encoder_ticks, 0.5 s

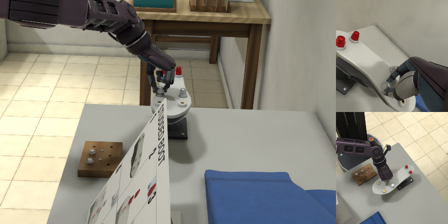R joints 96 33 -111 96 -125 59 -101, 586 -89 969, 1 0 -100, 100 0 1, 4, tips 11 27 105, 16 49 106, 6 38 58, -8 34 53, -18 34 48. Torso joints 696. Base. Camera 583 -1344 1499, 2 90 -43, 100 0 4
3143,2418,785,3139,623,2715,895,4,11,27,105,16,49,106,6,38,58,-8,34,53,-18,34,48,696,0,0,2048

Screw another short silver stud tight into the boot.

3143,2418,785,3139,623,2715,896,10,6,24,105,19,54,106,6,37,57,-8,34,53,-18,34,48,696,0,0,2048
